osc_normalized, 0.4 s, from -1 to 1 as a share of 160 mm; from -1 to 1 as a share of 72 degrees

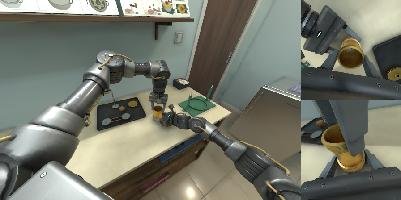R 616 179 17, 32 83 -45, 93 -36 0, 74. L 618 185 86, 0 -1 -100, -11 99 -1, 66. Base. Camera 130 34 555, 73 31 -61, 39 -92 0

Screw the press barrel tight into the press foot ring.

[0.000, 0.000, 0.000, 0.000, 0.000, 0.000, -0.13, 0.000, 0.000, -0.002, 0.002, -0.003, -0.503, -0.01, 0.000, 0.000, 0.000]
